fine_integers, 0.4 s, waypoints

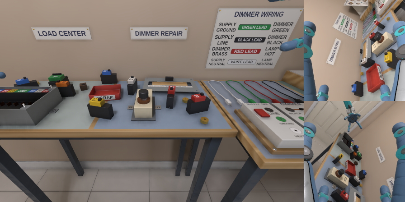R 402 -237 1166, 3 100 -7, 100 -3 4, 126, tips 0 -73 123, 72 0 123, 0 72 123, -72 0 123. L 447 337 1094, 29 -95 -7, -93 -26 -26, 126, tips 0 73 123, 73 0 123, 0 -73 123, -73 0 123. Base. Head -1 32. Camera 166 -2 1135, 85 -2 -53, -2 -100 0
40220,-23746,116579,-12642,-12788,-12302,12610,0,-7254,12323,7235,0,12329,0,7236,12329,-7235,0,12329,44662,33657,109369,13741,-13279,15561,12610,0,7274,12311,7281,0,12307,0,-7282,12307,-7282,0,12307,0,0,0,-190,5602

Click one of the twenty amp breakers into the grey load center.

40027,-23743,116577,-12633,-12797,-12311,12610,0,-7253,12323,7235,0,12329,0,7235,12329,-7235,0,12329,44606,33662,109377,13737,-13286,15565,12610,0,7274,12311,7281,0,12307,0,-7282,12307,-7282,0,12307,-252,732,-1933,-190,5602
